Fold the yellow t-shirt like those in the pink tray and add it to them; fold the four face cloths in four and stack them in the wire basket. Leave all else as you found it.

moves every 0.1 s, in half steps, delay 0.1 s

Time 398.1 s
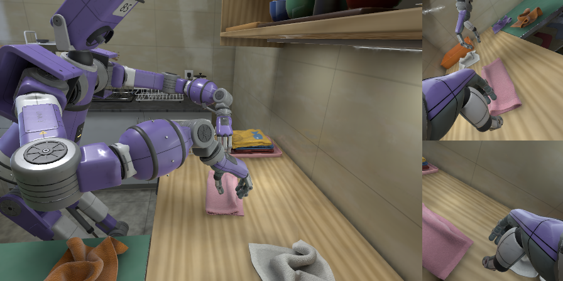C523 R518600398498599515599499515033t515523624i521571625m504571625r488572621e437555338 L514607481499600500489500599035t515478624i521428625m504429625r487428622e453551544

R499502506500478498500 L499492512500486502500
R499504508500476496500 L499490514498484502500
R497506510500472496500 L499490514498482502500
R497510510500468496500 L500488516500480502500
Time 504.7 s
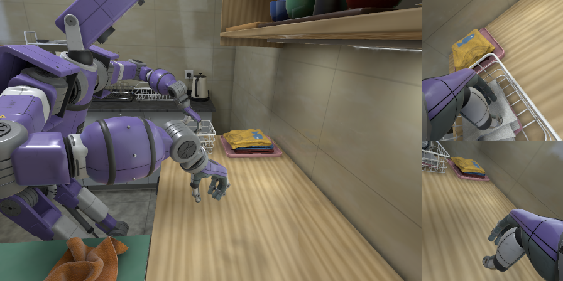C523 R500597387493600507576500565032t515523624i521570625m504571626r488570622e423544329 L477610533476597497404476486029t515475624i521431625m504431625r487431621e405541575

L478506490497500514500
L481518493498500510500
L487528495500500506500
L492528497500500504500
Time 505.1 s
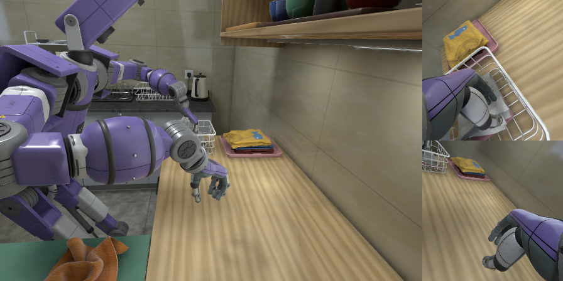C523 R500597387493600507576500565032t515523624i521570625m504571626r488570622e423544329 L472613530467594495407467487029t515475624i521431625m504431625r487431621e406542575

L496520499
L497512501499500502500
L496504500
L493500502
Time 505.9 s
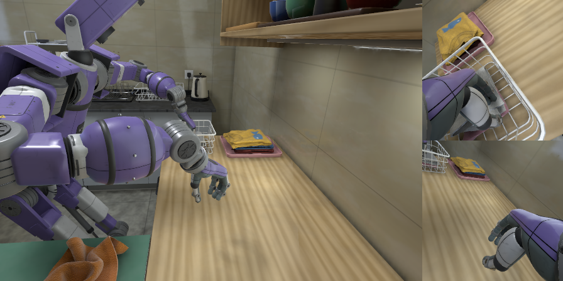C523 R500597387493600507576500565032t515523624i521570625m504571626r488570622e423544329 L469617531465594495407465487029t515475624i521431625m504431625r487431621e405543575

L490500503
L491500501
L494500500
L496500500
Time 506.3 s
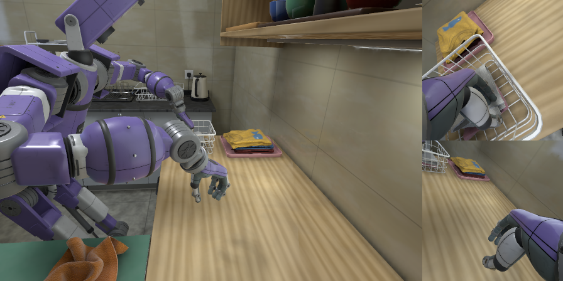C523 R500597387493600507576500565032t515523624i521570625m504571626r488570622e423544329 L467617531465594495407465487029t515475624i521431625m504431625r487431621e404542575

hold
L500500500
hold
L500498500
L500488500
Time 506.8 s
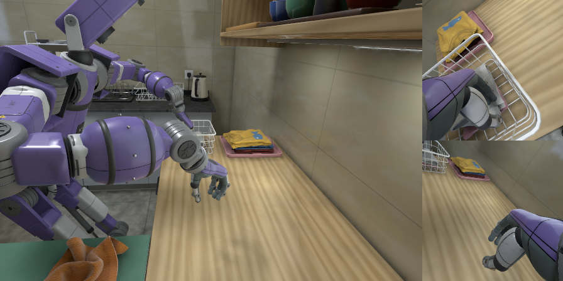C523 R500597387493600507576500565032t515523624i521570625m504571626r488570622e423544329 L467617531465593495407465487029t515475624i521431625m504431625r487431621e403542575

L500476500
L500460500501500498500
L502446501501502496500
L508440503502504490500
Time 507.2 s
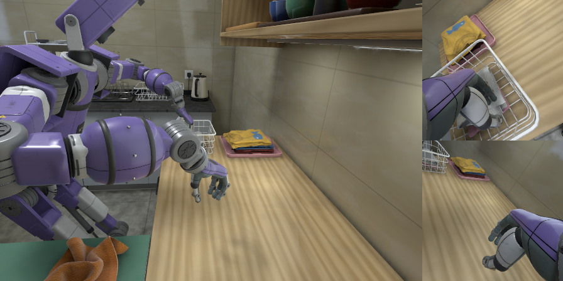C523 R500597387493600507576500565032t515523624i521570625m504571626r488570622e423544329 L467610531466594495407465487029t515475624i521431625m504431625r487431621e402541575

L513440505500506483500
L524444511501506479500
L536448513501506479500
L543454516502506482500
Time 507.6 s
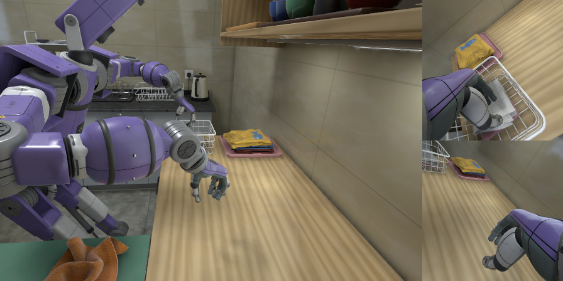C523 R500597387493600507576500565032t515523624i521570625m504571626r488570622e423544329 L471598533478598498403478491029t515475624i521431625m504431625r487431621e397537576

L547462517502506484500
L549468518502506484500
L545474517501504485500
L538480514500502487500
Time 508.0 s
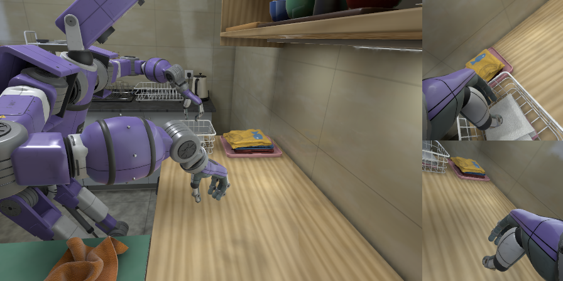C523 R500597387493600507576500565032t515523624i521570625m504571626r488570622e423544329 L481590536490599499401490495029t515475624i521431625m504431625r487431621e398537576

L528486510501502492500
L515494506
hold
hold
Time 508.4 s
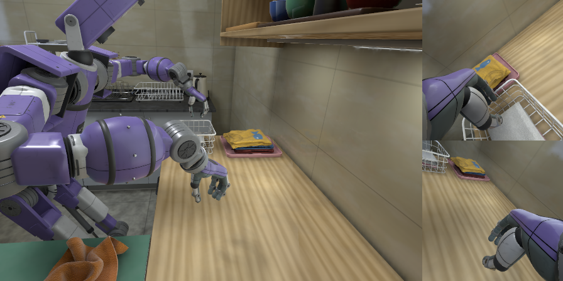C523 R500597387493600507576500565032t515523624i521570625m504571626r488570622e423544329 L487587538494600500400494496029t515475624i521431625m504431625r487431621e400537576

hold
E493501
E470502
E437504
E403505
E377507
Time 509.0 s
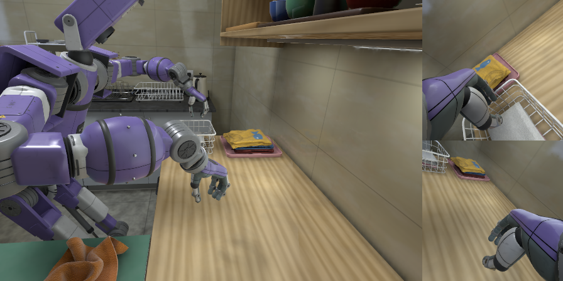C523 R500597387493600507576500565032t515523624i521570625m504571626r488570622e423544329 L487587538495600500400495496029t515475624i521431625m504431625r487431621e400537576

E366507
E370507
E390506
E423504
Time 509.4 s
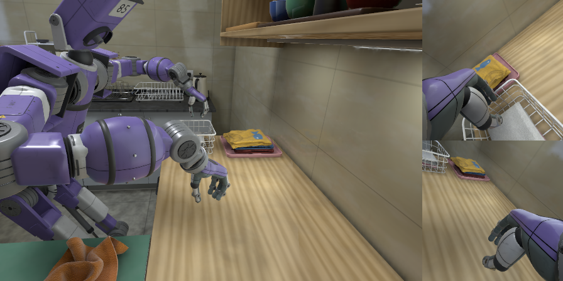C523 R500597387493600507576500565032t515523624i521570625m504571626r488570622e423544329 L487588538495600500400495496029t515475624i521431625m504431625r487431621e400537576

hold
hold
hold
hold
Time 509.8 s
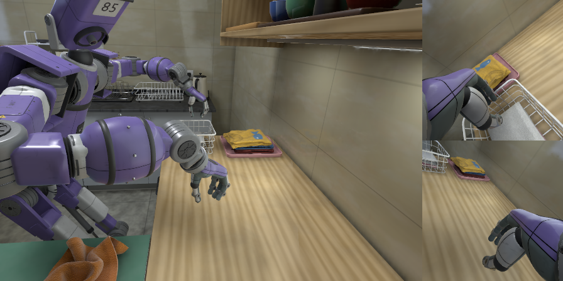C523 R500597387493600507576500565032t515523624i521570625m504571626r488570622e423544329 L487587538495600500400495496029t515475624i521431625m504431625r487431621e400537576

hold
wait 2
B500501496
B500502484
B499504467
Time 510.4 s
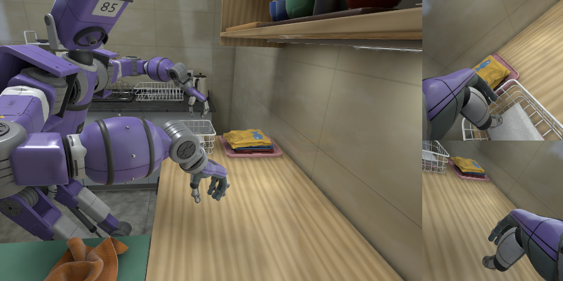C523 R500597386494600507577500564032t515523624i521570625m504571626r488570622e423544329 L487587538495600500400495497029t515475624i521431625m504431625r487431621e400537576

B499506450
B499507439
B500508435
B500508434
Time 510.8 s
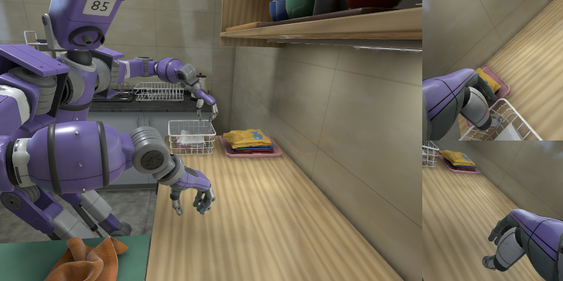C523 R488597371495600508585500552032t515523624i521570625m504571626r488570622e406544326 L499587523495600501401495512029t515475624i521431625m504431625r487431621e416537574

B499508438
B499506450
L499500501499500499500 B499504465
L500500500 B500502482
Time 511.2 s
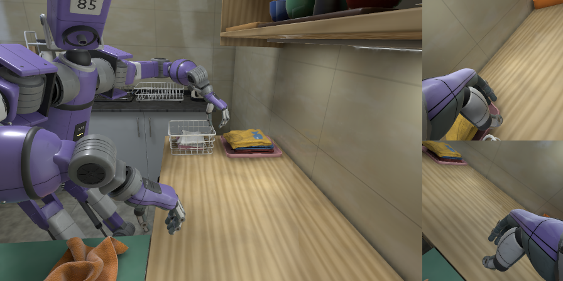C523 R473597357496600509593500537032t515523624i521570625m504571626r488570622e383544326 L509587504495600502404495528029t515475624i521431625m504431625r487431621e438537568

hold
hold
hold
hold
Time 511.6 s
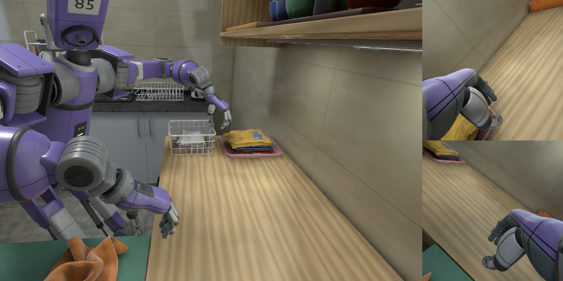C523 R472597355496600509594500535032t515523624i521570625m504571626r488570622e379544326 L510588502495600501405495530029t515475624i521431625m504431625r487431621e441537567

hold
R500500497t500501500i500499500m500498500r500499500 L499500489500502500500t500499500r500501500
R501500493500502500500t500504500 L497500475500506500500t500497499
R500500487t501509498i500495499m500497499 L494500462500510500500t501489497i500505499m500503499r500501500
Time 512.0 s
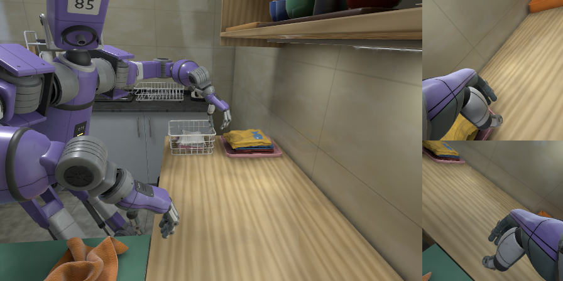C523 R472597355496600509594500535031t515524624i521569625m504569626r488570622e379544326 L510588500495600501405495531029t515475624i521431625m504431625r488431621e441537567

R498502486500502500500t500501500i500499500m500500499 L492500455498512499500t500498500i500501500m501500500
R500502484500504500500t500497500i500501500m500501500 L490500446498514499500t500492498i500504499m500502499
R499502482500504500500 L487502436500516500500t499505502i500499501m500500501
R499502479500504500500 L484504428500518500500
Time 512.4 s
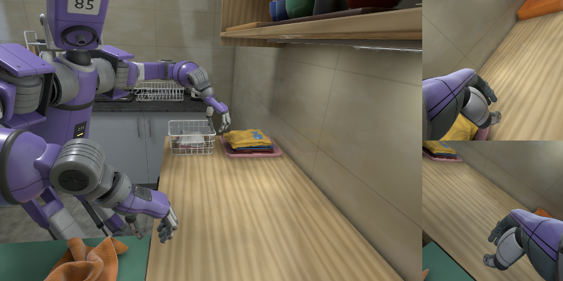C523 R472598352497600509594500533028t515526624i521568625m504569625r488569622e378544326 L508587490496600501408496540019t515467623i521435624m504433624r488432621e446539564

R498502478500504500500 L481504421498520499500
R496502473500506500500 L478504413498522499500
R494504472500506500500 L476504409498524499500e553514453
R493504474500506500500 L474506405498524499500e554514449
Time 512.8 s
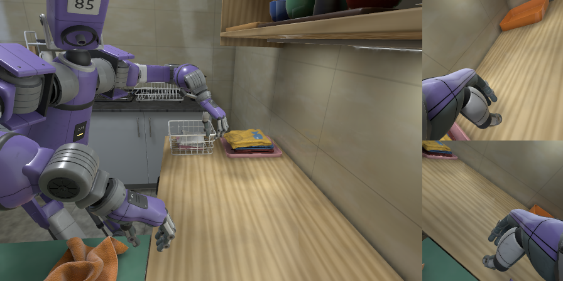C523 R471598347497600509596500529029t515524624i521569625m504569625r488569622e377543326 L504588473497600501415496553026t515473625i521433626m504433625r488432621e456542557

R493506474500506500500 L471506405498524499500e552514444
R493506474500508500500 L469506408498526499500e549516442
R491506473500508500500 L467508407497526497500e546514439
R490508474500508500500 L464510407498526499500e544520433
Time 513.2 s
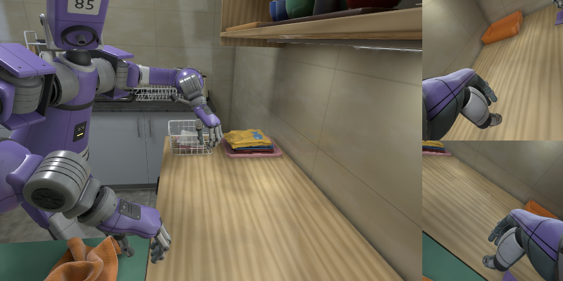C523 R470599341497599510597500524029t515524624i521569625m504569625r488569622e375542326 L498590453498600501427498568026t515473625i521433626m504433625r488432621e467545545

R489508476500508500500 L464508407498526499500e541518430
R488510480500508500500 L463510412498526499500e536516429
R485510483500508500500 L462510413498526499500e532514428
R483510489500508500500 L459512413498526499500e527514424
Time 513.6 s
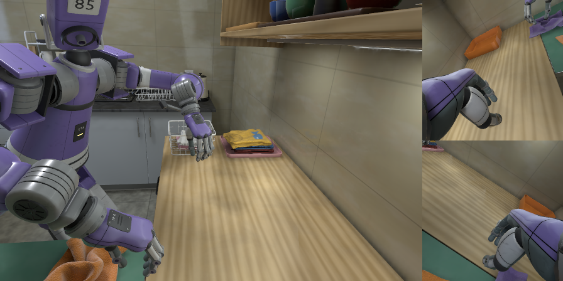C523 R467601336498599510598500519029t515524624i521569625m504569625r488569622e372542326 L490592433499600501441499581026t515473625i521433626m504433625r488432621e476549530

R485510493500508500500 L456514411497526500500
R484512495500510500500 L455518415499526502500
R481514495500510500500 L451520417499526502500
R477514497501508498500 L450524419499526502500
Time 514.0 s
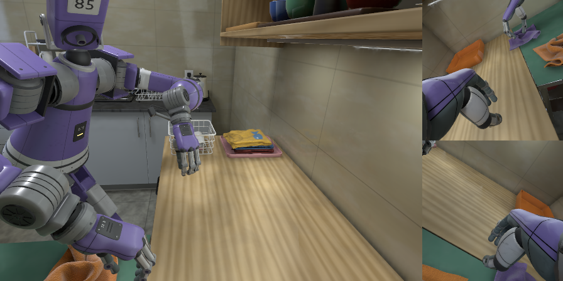C523 R464604335499599510599500512029t515524624i521569625m504569625r488569622e369540327 L481595415499600500458499591026t515473625i521433626m504433625r488432621e481552513

R477514497503508500500 L447526422497524503500e503516426
R477514497502506501500 L446528426497524503500
R476516498500506500500 L447530429499524502500
R477514500500506500500 L446530433499522502500
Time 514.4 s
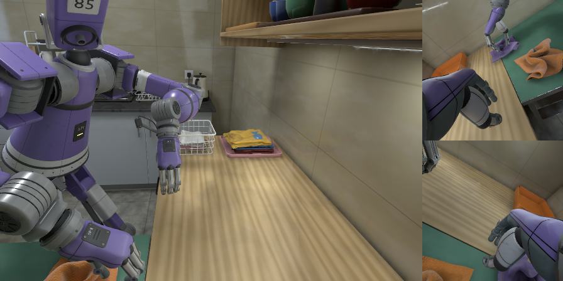C523 R458607334499599511600500506030t515524624i521569625m504569625r488569622e363538328 L468602396497600500478499597026t515473625i521433626m504433625r488432621e482557493

R478512498500506500500 L448528437499522502500
R481512498502506501500 L456526447499518502500
R483510499 L458524453499516502500
R486510502500502500500 L464522461499514502500e489508460
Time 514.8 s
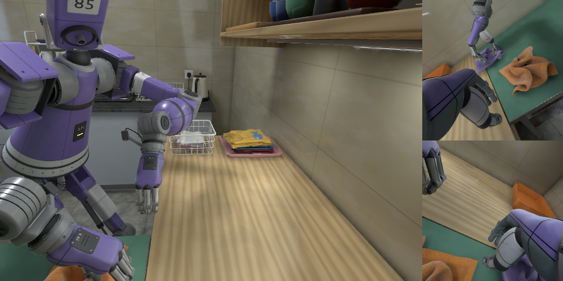C523 R454609334500599512600500502030t515524624i521569625m504569625r488569622e361536328 L459607385496600500490499600026t515473625i521433626m504433625r488432621e480560483

R489508501500504500500 L469518468497512500500e491504467
R490506500 L476514473497510500500
R493504499 L481510479500506500500
L489506488500504500500
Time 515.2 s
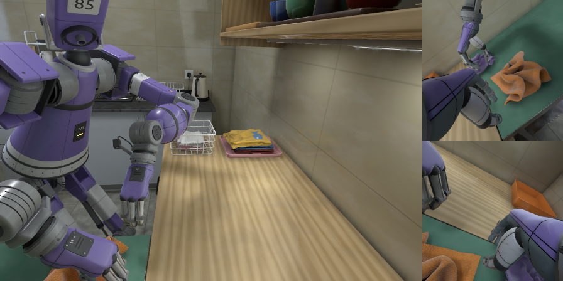C523 R452611334500599512600500500030t515524624i521569625m504569625r488569622e359535328 L453611378495600500499500600026t515473625i521433626m504433625r488432621e477562475

hold
R500500500
hold
Rt500501500i500499500m500499500r500499500 L498500499t500498500i500502500m500503500r500502500
R497506503498498499500t500506499i500498499m500498499 L497504495t501494498i500503499m500502499r500503500
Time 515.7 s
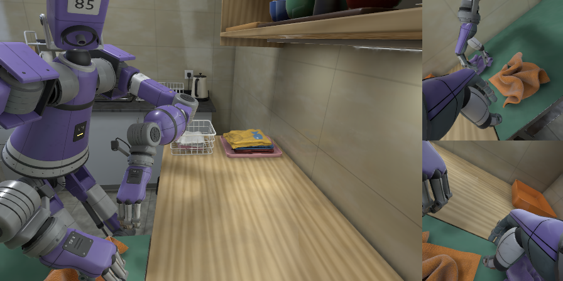C523 R452611334500599512600500500030t515524624i521569625m504569625r488569622e359535329 L452611378495600500500500600026t515473625i521433626m504433625r488432621e477562473

R494512508496496499500t500501500i500499500m500499500 L493508489t500498500i500502500m500502500r500502500
R488520511493492499500t500506499i500497500m500498500 L487514482500502497500r500501500
R486526514492488501500t500498501i500501501m500500501 L482520478501502496500
R489532514490486500500 L482526478499502494500
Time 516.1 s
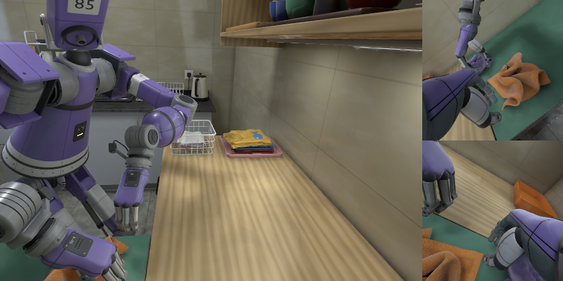C523 R450614335500600509600500504024t515528624i521567625m504568625r488568622e359535329 L450613375496600500501500600021t515470624i521435625m504435625r488434621e475563471

R493536512490488500500i500501500m500501500 L485530480499504494500
R495536506493492499500 L492534488
R499536502 L497536495500502497500e485528496
R500536500 L498538499e482538503
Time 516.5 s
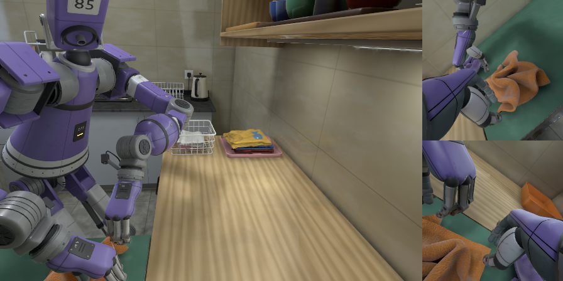C523 R448621337500600502599500512027t515526625i521568625m504568625r488568622e360537328 L447619371499600500503500600021t515471625i521435626m504435625r488435621e472567467

R500536500 L500536500e483534505
R500528500 L502530501
R501520498 L500522500
L500512500
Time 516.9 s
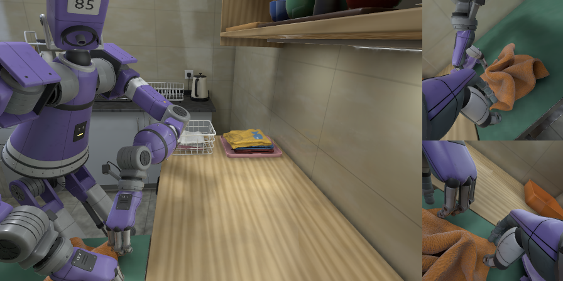C523 R448629337500600502599500512027t515526625i521567625m504568625r488568622e363540328 L447627371500600500503500600021t515471625i521435626m504435625r488435621e469573467

R498504499
hold
Ri500501501
Rt500504500i500499501m500498501r500497500 L500502500497500500500t500496500i500503500m500503500r500502500
Rt500506499i500496500m500496500r500494500 L502504501487500500500t500494500i500506500m500505500r500505500
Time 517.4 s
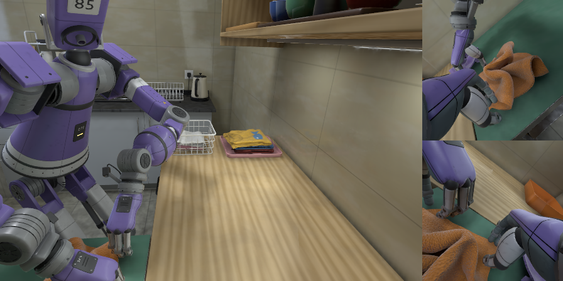C523 R449629337500600502599500512027t515525625i521567625m504568625r488568622e363540328 L447628371500600500503500600021t515471625i521436626m504435625r488435621e469574467

Rt500506500i500494500m500495500 L500506503477500500500t500494500m500505500
Rt500506500i500494500m500494500r500494500 L500504503479500501500t500494500i500506500m500506500r500505500
Rt500506500i500494500m500494500r499494500 L500504500489500501500t500494500i500507500m500506500r500505500
Rt500502499i500493499m500494499r500494500 L500502497492500501500t500494499i500507499m500506499r500505500
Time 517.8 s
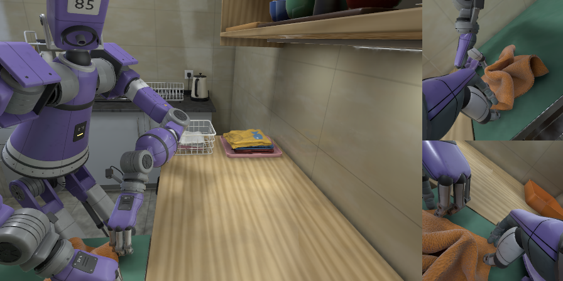C523 R449629337500600502599500512021t515528625i521563626m504564626r488562622e363540328 L447628371500599487503513599009t515464625i521440626m504441626r488440621e468578473

Ri500492499m500493499r500494500 L501502498492500501500t500494500i500508499m500506500r500505500
Ri500493499m500494499r500494500 L501502498489500501500t501493500i500508499m500506500r500505500
Ri500494500m500495500r500494499 L501502498487500500500t501493500i500508499m500505500r500505500
Ri500494500m500495500r500494499 L500502497487500500500i500505498m500501499r500506500
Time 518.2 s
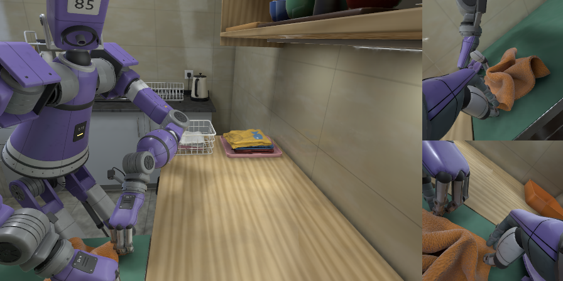C523 R449629337500600502599500512013t515528625i521555626m504557625r488553622e363540328 L447629370499598479503521598000t514460626i521446627m504449626r487447622e467581477

Ri500494499m500495500r500495500 L501502498490500500500t503478492i498515494m501507497r500505500
R497506500i500493498m500494500 L500502500t505464483i497522490m501511495
Rm500493499 Lt507457474i497526486m501514493
Rt500511498i499495498m501496498 Lt507459476i497527486
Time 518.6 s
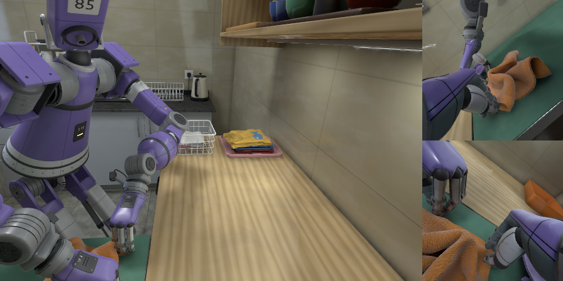C523 R449629337500600502599500512009t515528625i522550625m504554626r487548622e363540328 L447629370499596474503526596000t513454625i521450626m504451625r487452622e467583479

Rt502526491i498488494m501492495
Rt504538482i497481490m501489493 Lm501514492
Rt505540480i497478488m501489494
hold
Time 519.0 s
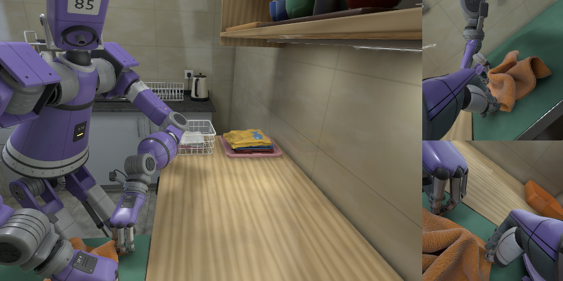C523 R448629337500600502599500512000t515534623i522547624m504548623r488547622e363540328 L447629370499597474503526596000t513451624i522452625m504451626r487453622e467583479

Ri497477487m501491495
Rt505539480i497476487m499489495
Rm500489494
R501502498t506539479m501489494 L500500500
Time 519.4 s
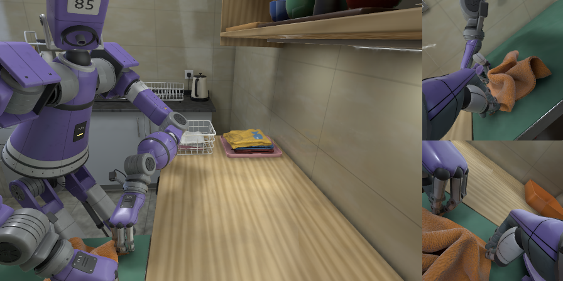C523 R448629337500600502599500512000t515535624i521548625m504548624r488547622e363540328 L447629370499597474503526596000t513451624i522452625m504451626r487453622e467583479

R503494500 L502492501
R503486500t506540479m500488494 L503482503
R503478500 L505478504
R503476500 L503478505
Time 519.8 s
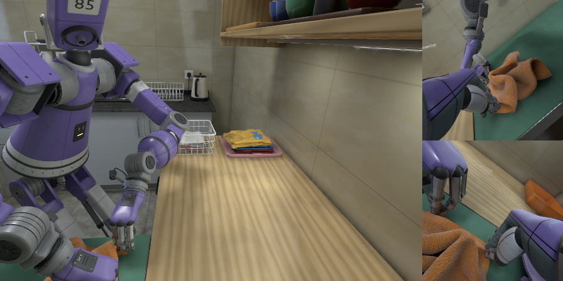C523 R449628337499600502599500512000t515536624i521548625m504546624r488547622e363540328 L447627370499597474503526596000t513451624i522452625m504451626r487453622e467582479

R503476500 L503476505m501514492
R503478500m501488493 L505476504
R503486500
Lt502506501i499497501m500498500r500496500
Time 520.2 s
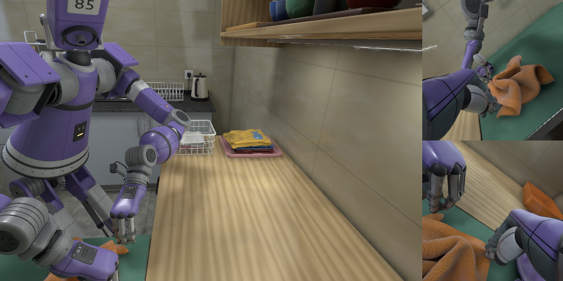C523 R449622337500600502599500512000t515536624i521548625m504547624r488547622e361538328 L448621371499596474503526596000t513451624i522452625m504451626r487453622e469580480

R500500500 L500500500
Lr500497500
Lt502500500i500502499m500501499
Lt502494497i500505498m500502499
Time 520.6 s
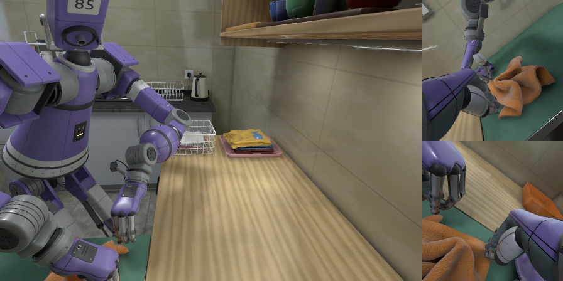C523 R449622337500600502599500512000t515536624i521548625m504547624r488547622e361538328 L448621371499597474503526596000t513455624i521449626m504450626r487449622e469580480

hold
Lt502496498i500504499m500501500
Lt501501500i500501500m500499500
Lt501502500i500500499
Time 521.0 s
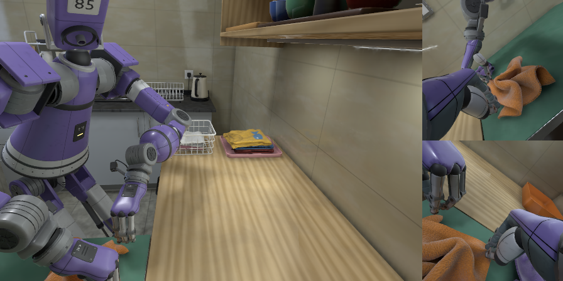C523 R449622337500600502599500512000t515536624i521548625m504547624r488547622e361538328 L448621371499597474503526596000t513454623i522449626m503450626r487449622e469580480

Lt501503500i500499500
hold
Lt501499499i500498500
hold
Li501498501
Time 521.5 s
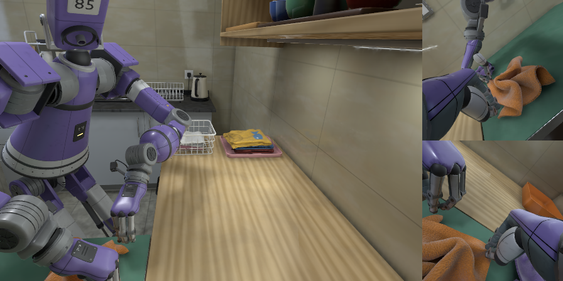C523 R449622337500600502599500512000t515536624i521548625m504547624r488547622e361538328 L448621371499597474503526596000t512457623i522452625m503449625r487449622e469580480

R504500501499500502500 L499498502t501501500i502492502m499498500r500497500
R512498502500500503500 L500494503503498500500t501510501i502487502m499490501r500491501
R520498503500500503500 L502490504t501519501i501481502m500487501r500487500e508486499
R525498504499502504500 L503486505504500501500t501518500i501482500m500485500r500491499e511482499
R531498507499502507500 L505484509506500499500t501511500i499489498m501490499r500490500e511482499
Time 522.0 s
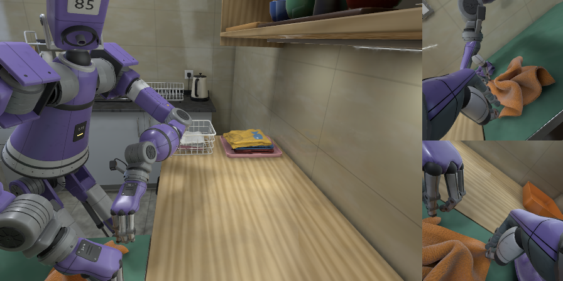C523 R452622337498600502599502512000t515536624i521548625m504547624r488547622e363539328 L448620372499597475502525597010t513466624i523441628m502440626r487441622e470579480

R535498508499500507500 L504480511507498501500t500504500
R541498510499500507500 L506478512507498501500t500500501m501499500r500496500
R545498511498502509500t506539478 L506476512508498499500i499500500
R548498508498502509500 L506478515510498500500t501499500
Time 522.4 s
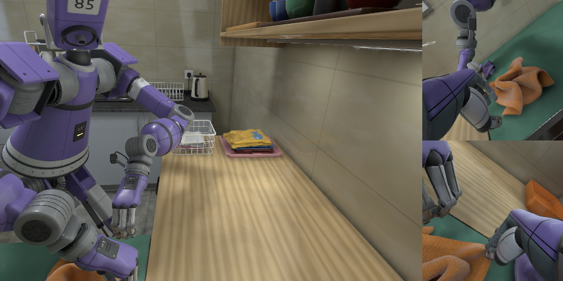C523 R458621339493600502599507512000t515536624i521548625m504546624r488547622e370544327 L449616374499598479501521598031t514477624i522430626m503431625r487431622e472575480

R547500509498502509500 L506478518510500500500t501499500
R547500509499500507500e550516502 L508480519510500500500t501499500i499501499
R547500509498500506500 L511480519510498500500
R545500508499500504500 L511484519510496500500
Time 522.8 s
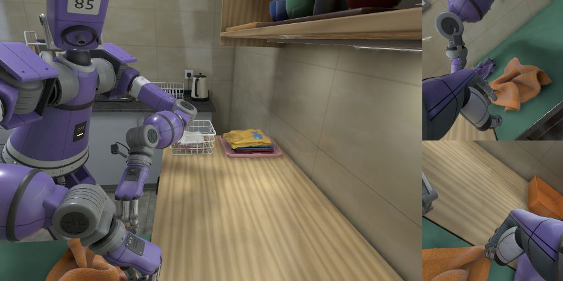C523 R468621341486599501599513510000t515537624i521548625m504546624r488547622e381549327 L450611378500599486501514599029t515475624i521431626m504431626r487431621e475570480

R545500511499500504500 L511484522508494499500
R544500509 L511486522507492501500
R544500509499500502500 L511488522506494499500
R545502508 L512490523506494499500
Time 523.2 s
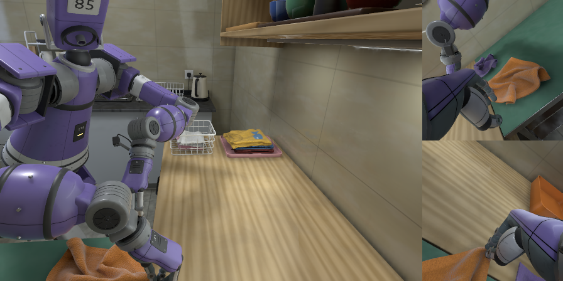C523 R479621343483599500598517510000t515537624i521548625m504546624r488547622e393553329 L453608384500600493496507600029t515475624i521432625m504431626r487431621e477567482

R545504508499500502500 L512490523506494502500
R544502509 L512490523506494502500
R541502510499502502500 L511492522506494499500
R535502508 L508494519503494500500
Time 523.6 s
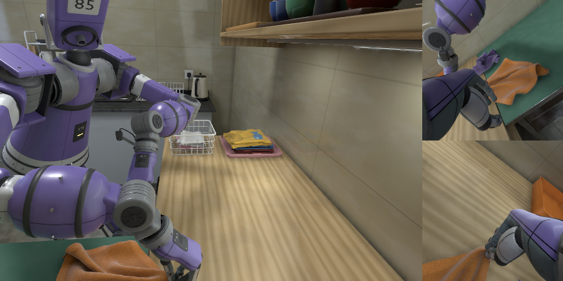C523 R487622345482598500598518510000t515537624i521548625m504546624r488547622e400555332 L455606388500600497492503600029t515475624i521432625m504431626r487431621e478565485

R531502507500500503500 L507498516503496500500
R525502504 L507498513504496501500
R519502502 L507498511
R510500500
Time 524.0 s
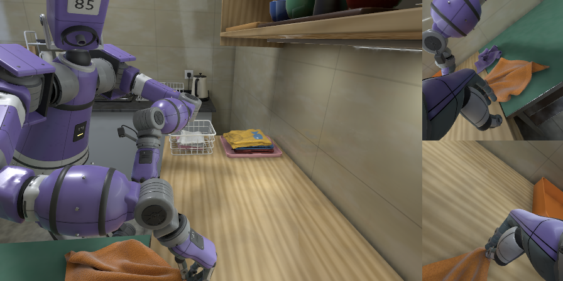C523 R494622346480598500598520510000t515537624i521548625m504546624r488547622e408557334 L457605392500600499488501599029t515475624i521432625m504431626r487431621e479564487

R504500501 L502500501
hold
hold
hold
B500500504
